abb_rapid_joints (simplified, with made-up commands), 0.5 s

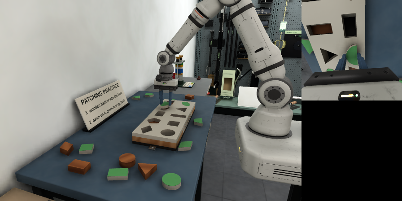R joints 15 23 116 0 41 -100, 506 -118 75, 0 0 -100, 100 -7 0, 33. Torso joints 572. Base. Camera 294 863 420, 27 -91 -32, -96 -28 -1
MoveAbsJ [14.7,22.9,116.1,-0.3,41.0,-100.3], v10, fine, tool0;
g_MoveTo 33.3;
Set_torso [571.6];
Set_base [0.0,0.0,0.0];

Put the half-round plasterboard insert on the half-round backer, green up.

MoveAbsJ [14.8,23.7,116.4,-0.3,39.9,-101.0], v20, fine, tool0;
g_MoveTo 29.6;
Set_base [0.2,0.0,0.0];
